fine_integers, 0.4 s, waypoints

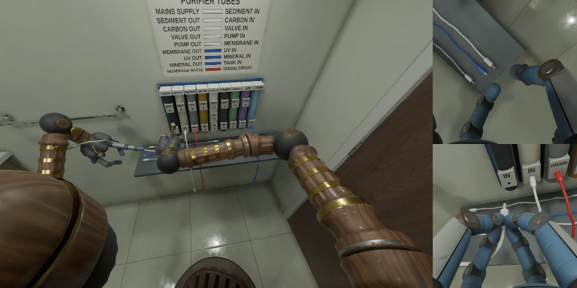R 591 397 1060, 76 46 -46, -10 -62 -78, 5, tips 0 -12 178, 10 0 177, 0 13 179, -16 -1 179. L 460 643 1008, 29 -20 -93, -92 -34 -21, 25, tips 0 22 179, 154 0 149, 0 -22 179, -146 0 158. Base. Head 15 44. Camera 115 27 1587, 69 18 -70, 26 -97 0
59101,39655,106009,-21149,5716,-9129,546,0,-1214,17805,1032,36,17747,14,1292,17873,-1569,-82,17930,46002,64295,100789,-25033,17988,-5682,2523,0,2248,17881,15414,33,14904,49,-2235,17909,-14577,-14,15758,0,0,0,2630,7663

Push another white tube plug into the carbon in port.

59210,39568,106470,-21177,5716,-9102,0,0,681,16605,-1544,48,15867,15,-1671,15877,1422,40,15844,45575,64098,100562,-25067,17962,-5835,2501,0,2192,17898,15473,-9,14550,49,-2245,17907,-14551,-15,15766,6,6,-4,2612,7668
